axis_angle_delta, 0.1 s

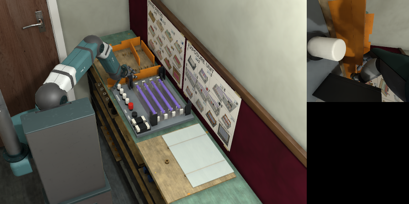R 566 -518 869, 2 -75 -66, 100 0 4, 19, tips 15 30 125, 24 64 125, 6 64 125. Base. Camera -1027 53 2225, 67 -29 -68, -40 -92 0

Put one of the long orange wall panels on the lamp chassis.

position: 0.0 0.0 -0.8; rotation: -0.52 0.28 -0.81 0.3; thumb: 0.0 0.0 0.0; index: 0.0 0.0 0.0; middle: 0.0 0.0 0.0
base: 0.0 0.0 0.0
